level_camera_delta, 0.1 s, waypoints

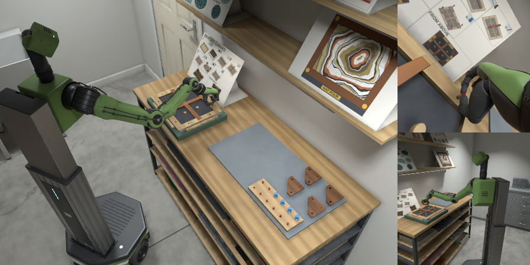R 15 1226 1488, 22 96 -16, 80 -8 60, 0, tips 18 36 106, 23 54 108, 6 44 64, -10 42 57. Base. Camera 1294, -4 70 72, 100 6 0

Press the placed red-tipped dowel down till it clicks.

R500505497500499500501t502519489i500482487m500500500r500500500 B500500500
